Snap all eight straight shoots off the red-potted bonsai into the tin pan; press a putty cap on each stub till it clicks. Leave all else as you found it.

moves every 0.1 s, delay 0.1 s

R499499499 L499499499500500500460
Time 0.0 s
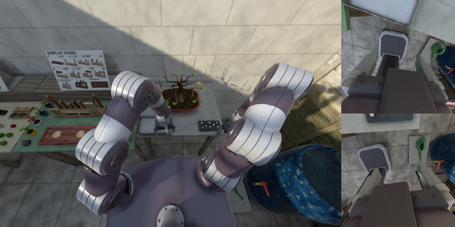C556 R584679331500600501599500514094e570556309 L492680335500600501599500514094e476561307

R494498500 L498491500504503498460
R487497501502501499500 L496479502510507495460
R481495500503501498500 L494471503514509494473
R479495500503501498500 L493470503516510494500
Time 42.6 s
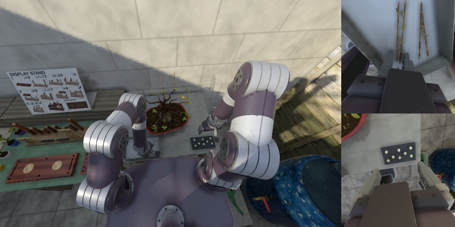C556 R557674334503599514599495513094e550551305 L463720317504599517551484584026e464596323

L499456502502502500500
L498447505504506501500
L497448509507511502500
L496452512509514503500
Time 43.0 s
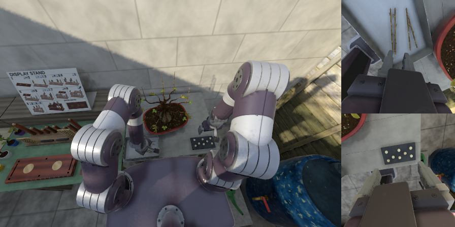C556 R557674334503599514599495513094e550551305 L463702319504598521556480580026e462581319

L495455514510515503500
L495459517510515504500
L496461519510515505500
L496464521510515506500
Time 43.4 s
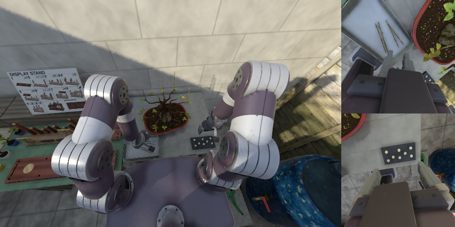C556 R557674334503599514599495513094e550551305 L461684325506594534573473563026e458563309

L496466523511515506500
L496469526511515507500
L496471528511515507500
L497474531510514508500
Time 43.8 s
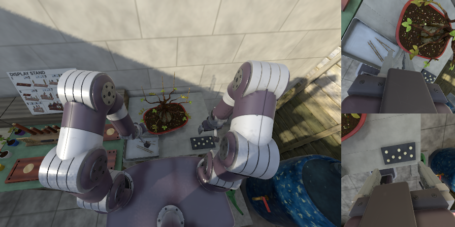C556 R557674334503599514599495513094e550551305 L460671335506588546587472541026e455552300

L497477533510514509500
L497480534510513509500
L498481536511513509500
L498484538511513510500
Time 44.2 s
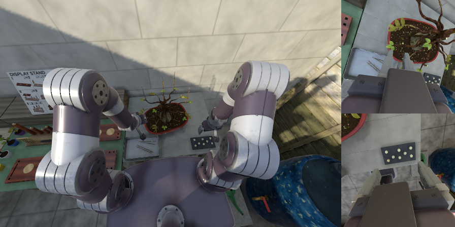C556 R557674334503599514599495513094e550551305 L459661349506582557596479520026e453549296

L498486540510512510500
L498487540510512511500
L498488540510511511500
L499490540510508508500
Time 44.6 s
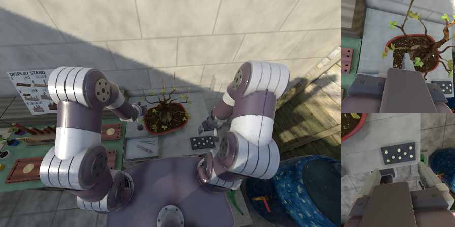C556 R557674334503599514599495513094e550551305 L458656366506573568600493499026e452550299

L500493536509505505500
L501496522
L500498507502501501500
hold
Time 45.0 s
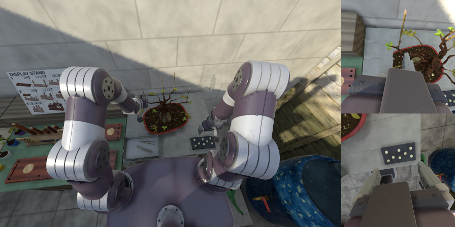C556 R557674334503599514599495513094e550551305 L459654379506567574600500492026e452554304

hold
hold
hold
L501502515
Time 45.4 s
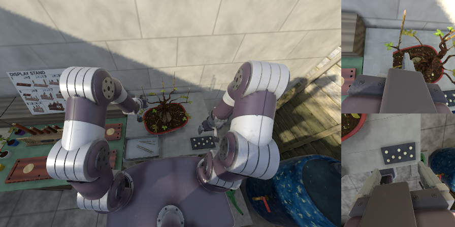C556 R557674334503599514599495513094e550551305 L458654379506567574600500492026e452554305

L502503528500500500492
L502503530
L502500523
L501499511
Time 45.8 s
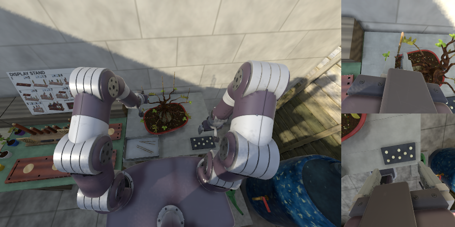C556 R557674334503599514599495513094e550551305 L459655389506567574600500492018e453557309

L500498502
hold
L499499499501500499482
hold
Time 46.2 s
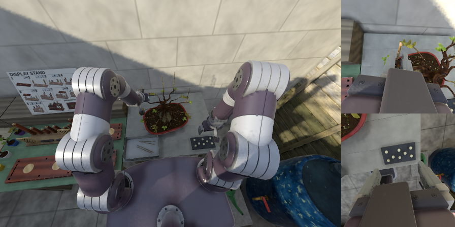C556 R557674334503599514599495513094e550551305 L460655391506567574600500492018e453558311

hold
hold
L499500500500497497500
L497500500499491492500
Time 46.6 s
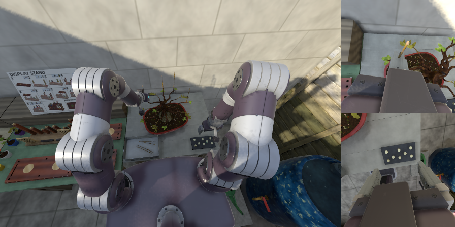C556 R557674334503599514599495513094e550551305 L459655391506567574600499492003e453559311

L496500500499487488500
L495500500499486486500
L494500499500486486500
L494500499500486486500
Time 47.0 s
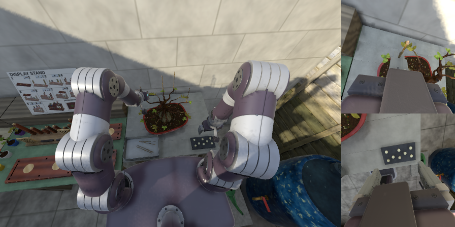C556 R556674334503599514599495513094e550551305 L458655391505567574598482510003e452559311

L493500499500485486500
L492501499499485486500
L492501499499485486500
L492501499500485486500
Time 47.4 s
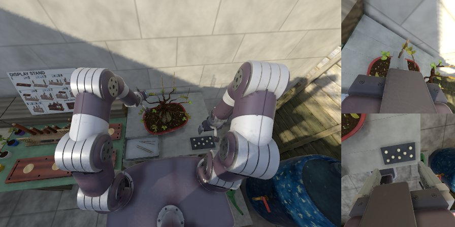C556 R556674334503599514599495513094e550551305 L456655391504567574588463529003e451559311

L491501498500485485500
L491501498500485485500
L490501498499485486500
L490501498500485486500
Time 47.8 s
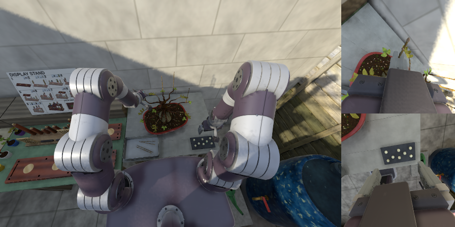C556 R556674334503599514599495513094e549551305 L455656390504567574571446545003e450559311

L490502498500485486500
L489502498500484486500
L489502497500484486500
L489502497500484485500
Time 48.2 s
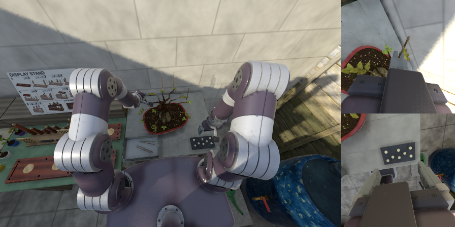C556 R556674334503599514599495513094e549551305 L454657390503567574549434557002e449559311

L489501498500487488500
hold
L490500499
hold
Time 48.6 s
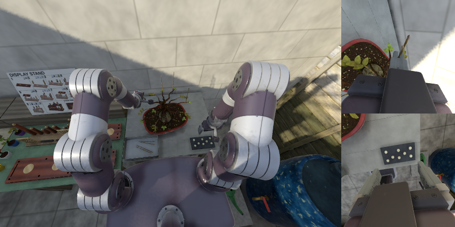C556 R556674334503599514599495513094e548551305 L453657389503567574533429563002e448560311

hold
L490501498503493494500
L490502497506488489500
L490502497507486486500
L490503497506486485500
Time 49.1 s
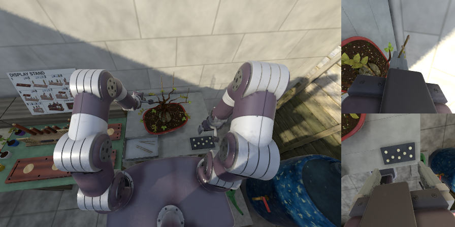C556 R556674334503599514599495513094e548551304 L453658389504564577523424561002e448561311

L491503497506486485500
L491504497507486485500
L492504497507487484500
L492504497506488483500
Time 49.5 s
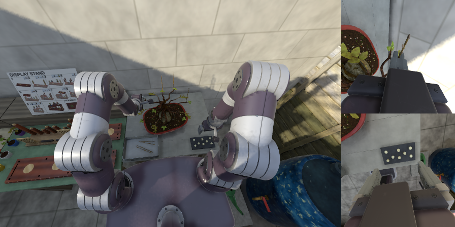C556 R556674334503599514599495513094e548551305 L453659388503556583497417556002e449564313

L493505497504488482500
L493505497502487482500
L493505497500487482500
L494505497499488483500
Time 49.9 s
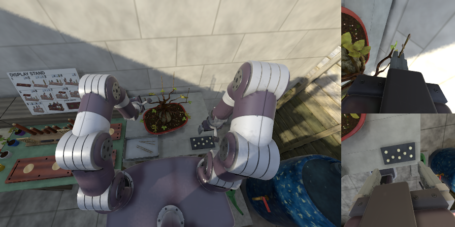C556 R556674334503599514599495513094e549551305 L453660388504550587469418548002e449567314

L493504497500492488500
L493503498500495495500
hold
hold
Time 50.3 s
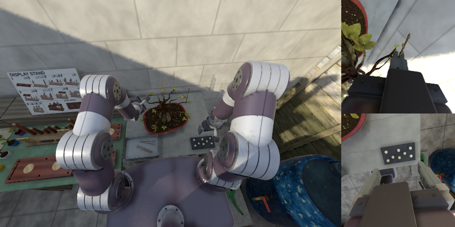C556 R556674334503599514599495513094e549551305 L454661388504550587453424546002e449567315

L494503498500494492500
L495504497500490485500
L496504497500488481500
Re501500500 L496504497500488481500e501503506
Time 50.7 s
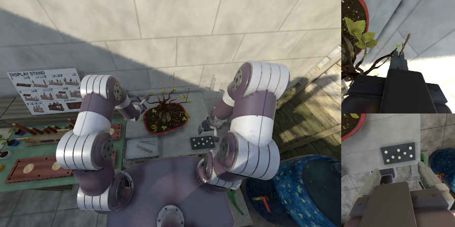C556 R556674334503599514599495513094e549551305 L454661387504550587444429543002e449568315

L497504497500489481500
L497503497500489482500
L498503497500489482500
L498503497500489482500
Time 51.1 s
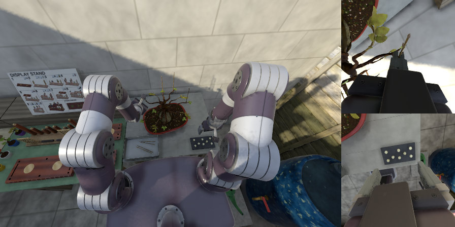C556 R556674334503599514599495513094e549551305 L455663387505549587423446535002e450569316

L497502498500492488500
L496501498
hold
hold
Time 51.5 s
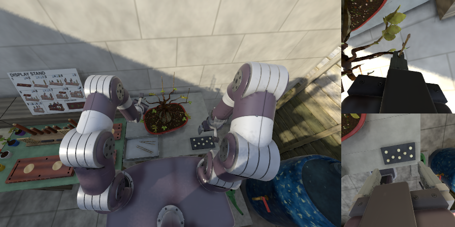C556 R556674334503599514599495513094e549551305 L456663387505550587413459528002e451569316

L494499499498506511500
L493498500496513524500
L494496500495518530500
L495496501495519530500
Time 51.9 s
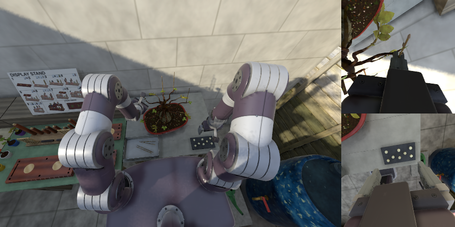C556 R556674334503599514599495513094e549551305 L455662387505554584424447538002e451567315

L497496502495521529500
L498496503495522529500
L499496503495523528500
L501496504496524527500
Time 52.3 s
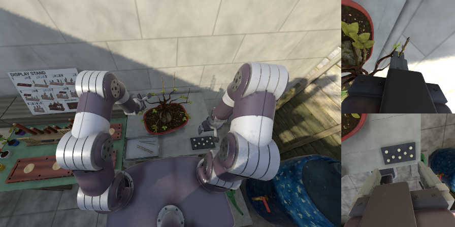C556 R557674335503599514599495513094e550551305 L455660388503563578468427560003e451562313

L501497504498525527500
L502497504500525527500
L503497504502525527500
L503498504502526527500
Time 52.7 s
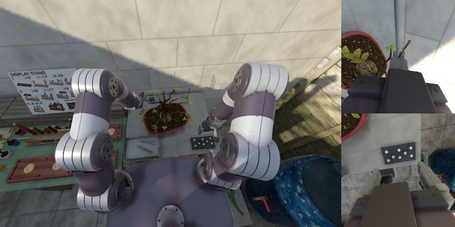C556 R557674335503599514599495513094e550551305 L455658389503567574520427566003e451560312

L504498504501527526500
L505499504501526526500
L506499503502526527500
L507500503502527527500
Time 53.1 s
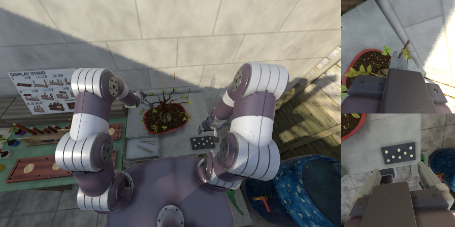C556 R557674335503599514599495513094e550551305 L456656391503567574568444548003e452559312

L509501503501527526500
L512501502501527526500
L514502501502527526500
L516503501502528525500
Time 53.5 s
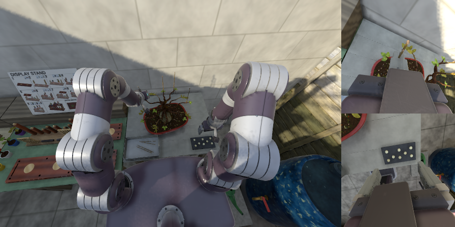C556 R557674335504599514599495513094e551551305 L459655392504567574596477516003e453559312

L518504500502528525500
L520505499502528525500
L521506498502529525500
L522506498501529524500
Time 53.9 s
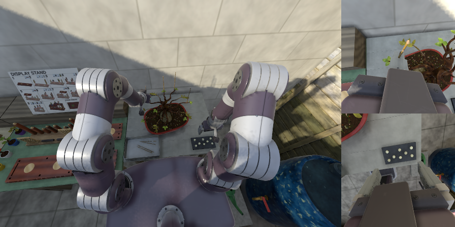C556 R557674335504599514599494513094e552551305 L462655392505566575597516480003e456559312

L521506498501526522500
L520506497501522518500
L518505496500514510500
hold
